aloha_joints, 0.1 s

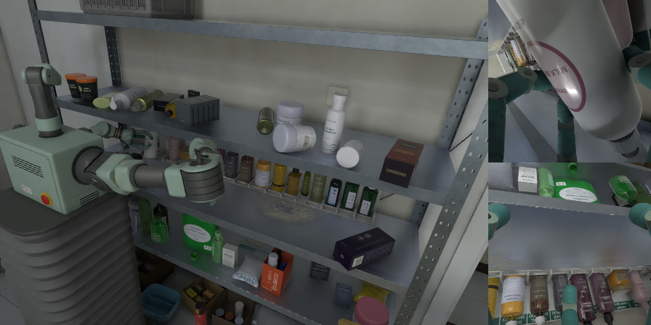R joints 25 105 -25 139 117 -67 -15, 330 -355 1146, 29 25 -92, 22 92 32, 118, tips 0 -67 147, 58 33 147, -58 34 147. L joints 45 48 -41 89 114 -43 -110, 647 207 1125, 61 -73 -30, 72 67 -18, 54, tips 0 58 146, 17 -16 143, -19 -16 144. Torso joints 499. Base. Camera -482 -931 1766, 81 39 -44, 46 -89 5
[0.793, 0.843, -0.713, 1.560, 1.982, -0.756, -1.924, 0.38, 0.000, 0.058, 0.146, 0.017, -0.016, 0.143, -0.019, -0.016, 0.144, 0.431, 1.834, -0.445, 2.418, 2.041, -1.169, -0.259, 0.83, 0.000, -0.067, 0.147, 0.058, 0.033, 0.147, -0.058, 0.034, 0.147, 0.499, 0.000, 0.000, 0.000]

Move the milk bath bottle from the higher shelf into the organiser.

[0.772, 0.713, -0.593, 1.345, 1.993, -0.727, -2.219, 0.27, 0.000, 0.020, 0.139, 0.018, 0.007, 0.137, -0.022, 0.007, 0.139, 0.435, 1.836, -0.449, 2.419, 2.041, -1.166, -0.262, 0.83, 0.000, -0.067, 0.147, 0.059, 0.034, 0.146, -0.059, 0.034, 0.146, 0.499, 0.000, 0.000, 0.000]
